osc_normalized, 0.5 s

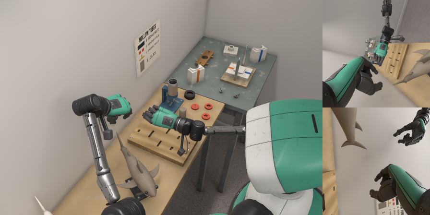R 609 -133 171, 88 -26 -39, 45 72 53, 16, tips 15 25 125, 15 68 125, 6 43 74, -10 40 66, -21 39 60. L 590 38 295, 37 -17 -91, 31 95 -6, 16, tips 15 -25 124, 15 -68 125, 7 -44 74, -10 -40 66, -21 -39 59. Base. Camera -6 491 1056, 48 -54 -69, -75 -66 -1

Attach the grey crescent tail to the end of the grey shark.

done
